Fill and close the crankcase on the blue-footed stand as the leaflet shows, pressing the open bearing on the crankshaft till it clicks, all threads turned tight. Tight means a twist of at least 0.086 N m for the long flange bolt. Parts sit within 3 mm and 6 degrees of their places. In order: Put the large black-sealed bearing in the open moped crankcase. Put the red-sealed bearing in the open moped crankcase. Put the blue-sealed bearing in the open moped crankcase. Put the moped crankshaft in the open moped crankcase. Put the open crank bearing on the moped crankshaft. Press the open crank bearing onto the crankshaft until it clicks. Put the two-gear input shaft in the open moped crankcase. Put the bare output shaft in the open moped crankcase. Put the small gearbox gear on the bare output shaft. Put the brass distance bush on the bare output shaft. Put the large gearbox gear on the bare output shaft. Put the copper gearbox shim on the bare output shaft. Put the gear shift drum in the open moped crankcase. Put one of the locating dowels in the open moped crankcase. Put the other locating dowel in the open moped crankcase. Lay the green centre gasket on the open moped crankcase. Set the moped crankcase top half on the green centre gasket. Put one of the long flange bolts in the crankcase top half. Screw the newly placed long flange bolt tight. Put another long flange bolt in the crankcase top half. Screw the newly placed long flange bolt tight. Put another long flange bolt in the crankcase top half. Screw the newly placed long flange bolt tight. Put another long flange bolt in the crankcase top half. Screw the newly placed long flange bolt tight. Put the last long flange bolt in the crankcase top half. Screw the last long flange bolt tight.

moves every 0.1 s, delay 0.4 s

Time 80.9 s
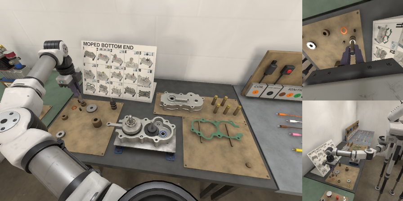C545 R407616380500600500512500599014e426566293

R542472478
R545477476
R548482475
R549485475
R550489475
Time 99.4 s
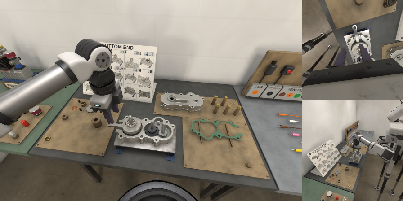C545 R464598328500600500516500599040e417554254

R444516501
R444516502500499500500
R444516502
R443515502501499501500
R443515502
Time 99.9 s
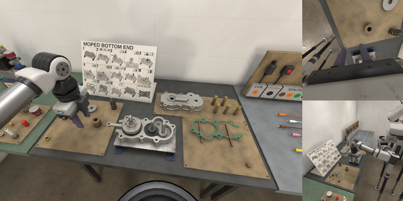C545 R434606328500600500515500599040e415563242

R444516502500499501500
R445520502
R449524502
R461528502501499501500
R475529502
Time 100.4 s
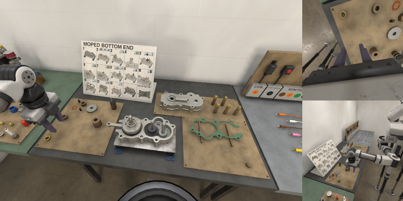C545 R405614328500600500513500599040e414569239

R488523502
R496515502
R500506502500500500500
hold
hold
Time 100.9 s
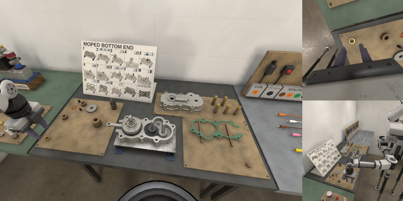C545 R385627328500600500512500599040e414575243

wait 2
R500507499
R499515498
R499520498
R499518499
R500513500
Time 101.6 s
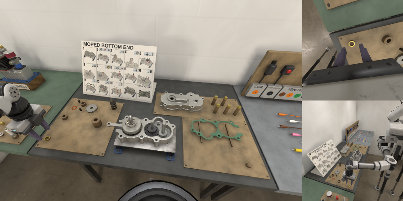C545 R384629328500600500512500599040e414577243

R500509500
hold
hold
hold
R500500500500500500460
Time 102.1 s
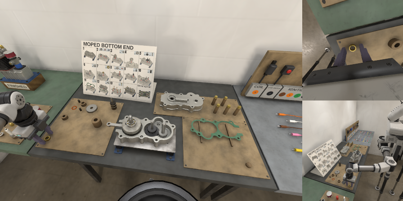C545 R384638328500600500512500599040e414580243

hold
hold
hold
hold
hold
hold
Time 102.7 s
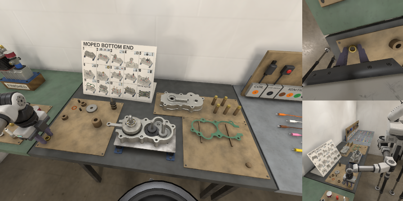C545 R384639328500600500512500599024e414581243

hold
R501488500
R503475500
R511462500
R522457499
R533459499
R542464499
R549471499
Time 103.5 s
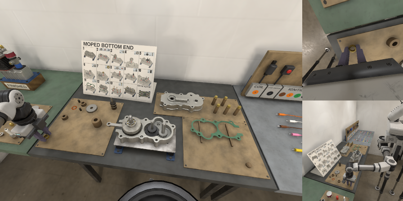C545 R385634328500600500512500599022e414579242

R552476499
R554481499
R555484499
R555485499
R555485499e503481507
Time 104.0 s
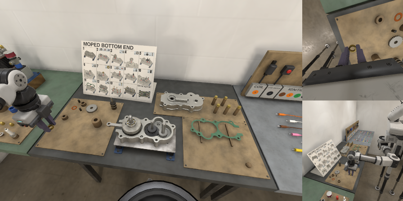C545 R402615328500600500512500599022e414569239

R556485499e505472508
R556485500
R556486500
R556486500
R556485499
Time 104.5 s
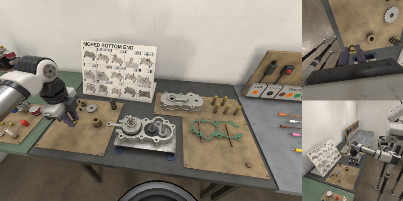C545 R430606328500600500512500599022e415562240

R555485499e505487528
R555486499e506488532
R555486500
R555486500
R555488499e515485540
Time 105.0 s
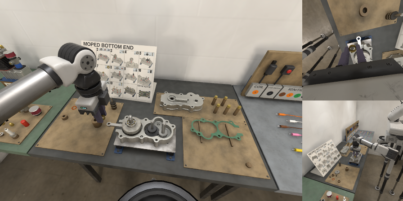C545 R459598328500600500512500599022e418551248

R556492499500500500500e516489544
R555497499e516500551
R551506500e517502548
R544516500e516510545
R530524500e510519536
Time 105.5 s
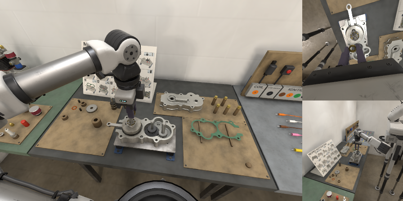C545 R487591328500600500512500599022e422543266

R517527499e504520523
R507522499
R502514500
R500506500
R500502500
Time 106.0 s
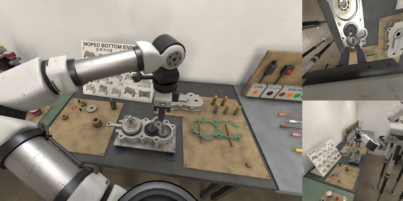C545 R511596328500600500512500599022e430546289

hold
hold
hold
R500503500
R501506500
R501509500
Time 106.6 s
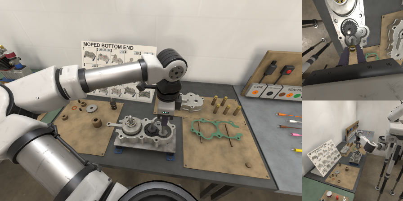C545 R513603328500600500512500599022e430549292

R501509500
R500506500
hold
hold
hold
R500506500
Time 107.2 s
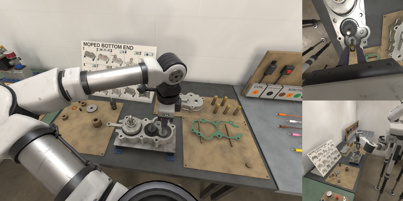C545 R513606328500600500512500599022e430550293

R500514500
R500522500
R500526499
R500525500
R501521500
R500513500
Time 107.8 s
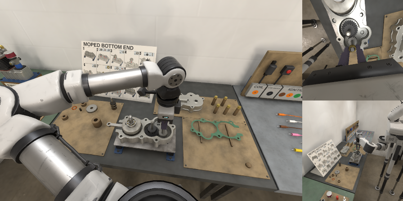C545 R513609328500600500512500599022e430552293

R500507500
R500503500
hold
hold
R500502500499500500510
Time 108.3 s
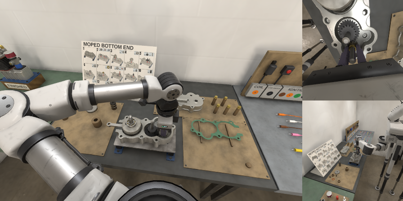C545 R513620328500600500512500599022e430556295

R500502500499500500509
hold
hold
hold
hold
hold
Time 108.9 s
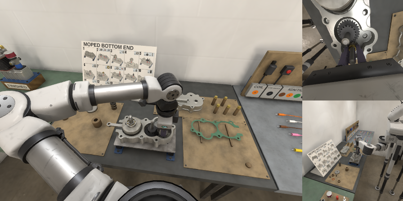C545 R513621328500600500512500599022e430557295

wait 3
R500488500
R500474500
R500460500
R499453501500500500540
R496451503500500500540
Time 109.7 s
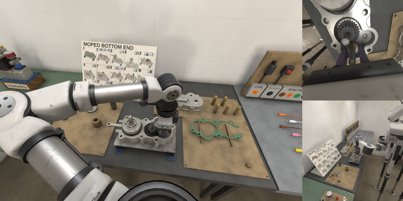C545 R513621328500600500512500599031e430557295

R491455505500500500540
R480465510500500500540
R469475516500500500540
R458488522500500500532
R452497526
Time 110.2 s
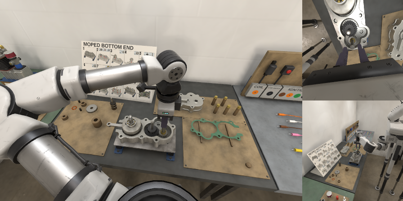C545 R513601328500600500512500599031e430549292

R449505527
R448510526e489514483
R448514526e492501480
R448515526e494498482
R449514526
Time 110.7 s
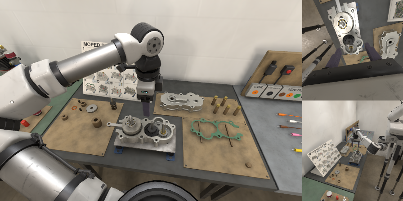C545 R496590336501600500512500599072e425550283

R449515526
R449515527
R449515527
R449516526
R450518526
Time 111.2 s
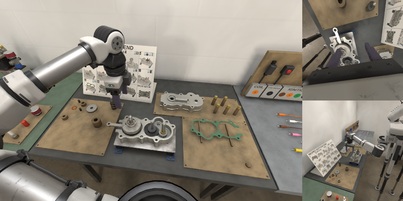C545 R469596349501600500512500599072e421554275

R451521526
R453525525
R457532523
R462538521
R473540515
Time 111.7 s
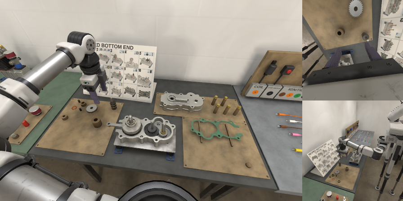C545 R442604362501600499512500599072e420560276

R485538509
R494528505
R498516503
R500507501
hold
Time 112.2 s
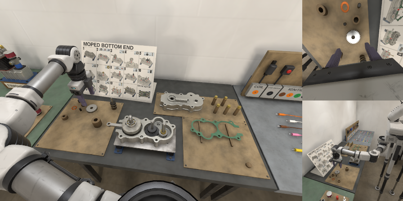C545 R422621372501600499512501599072e421569282

hold
hold
hold
R500507500
R500514499
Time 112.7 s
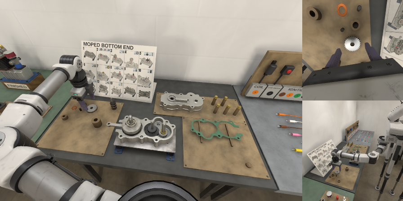C545 R420629373500600500512500599072e421573283

R500519499
R500518499
R500514499
R500509500
hold
hold
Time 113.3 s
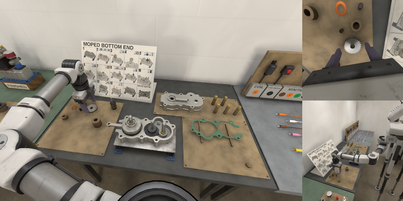C545 R420635373500600500512500599072e421575283

hold
R500500500500500500460
R500500500500500500460
R500500500500500500460
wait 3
R500500500500500500460
R500500500500500500460
R500500500500500500490
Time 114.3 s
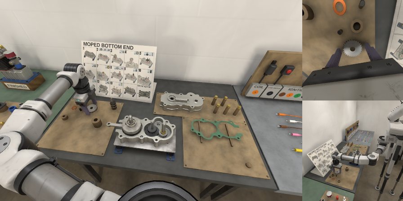C545 R420638373500600500512500599072e421578283

R500500500500500500490
R500500500500500500490
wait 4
R500488500
R501474499
R505459497
R512452493
R523452489
R533457484500499500500
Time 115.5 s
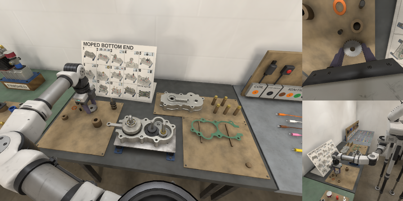C545 R420637373500600500512500599054e421577283

R541465479
R545471477
R548476476
R549480475
R550482475
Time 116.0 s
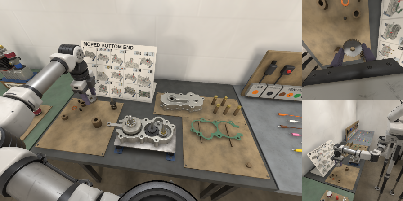C545 R429615369500600500512500599054e420565279

R550483474
R550483474
R551483475499499499500
R551484475
R551484475
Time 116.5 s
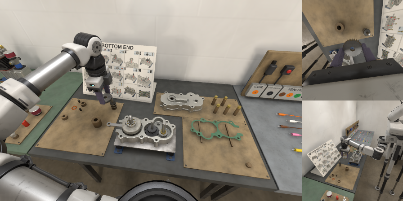C545 R453602357499600501511499599054e420558274

R551484475
R551485475
R551489474
R551495474500499500500
R548504476
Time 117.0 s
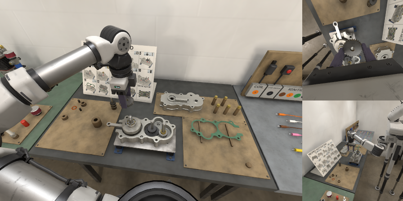C545 R479594344500600500511500599054e422550276

R542514480e512503526
R529523486e505520527
R517528492e501522520
R507523497
R503514499
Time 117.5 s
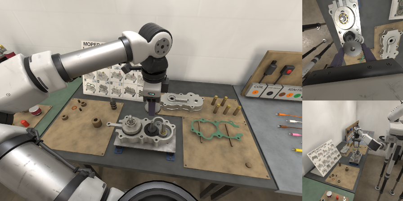C545 R505590332499600500510500600054e429542284

R501505500
R500501500
hold
hold
hold
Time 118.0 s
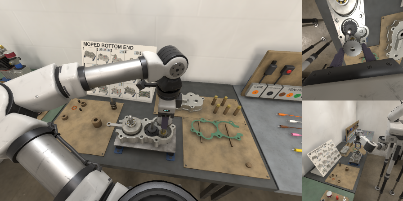C545 R513601328500600500510500600054e431549292

R500502500
R500506500
R500509499
R500509499
R500505500
hold
R500500500
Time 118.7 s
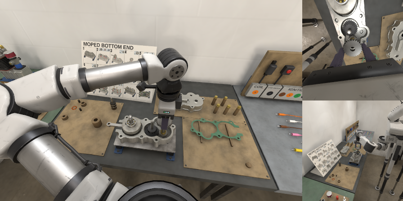C545 R513603328500600500510500600054e430549292

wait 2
R500505500
R500511500
R500518500
R500522500
R500521499
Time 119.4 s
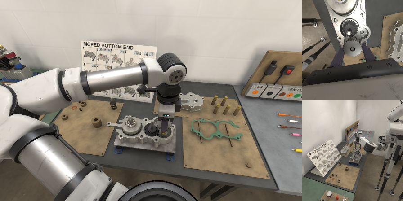C545 R513606328500600500510500600054e430550293

R500517499
R500511500
R500506500
hold
hold
